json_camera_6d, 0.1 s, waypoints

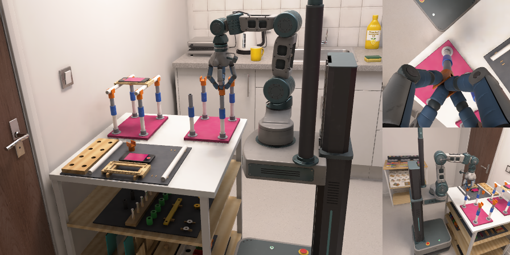R 138 -189 1780, 6 92 38, -98 -2 20, 23, tips 0 -21 157, 10 0 151, 0 21 157, -8 0 151. Base. Camera 1578, -6 -92 -38
{"arm": {"position": [0.138, -0.189, 1.780], "rotation": [-0.193, 0.384, -0.903, -0.979, -0.021, 0.201], "gripper": 0.023, "thumb": [0.000, -0.021, 0.157], "index": [0.010, 0.000, 0.151], "middle": [0.000, 0.021, 0.157], "ring": [-0.008, 0.000, 0.151]}, "base": [0.000, 0.000, 0.000]}

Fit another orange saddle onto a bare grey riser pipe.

{"arm": {"position": [0.137, -0.184, 1.782], "rotation": [-0.193, 0.382, -0.904, -0.980, -0.024, 0.199], "gripper": 0.009, "thumb": [0.000, -0.012, 0.153], "index": [0.009, 0.000, 0.151], "middle": [0.000, 0.005, 0.149], "ring": [-0.007, 0.000, 0.150]}, "base": [0.000, 0.000, 0.000]}
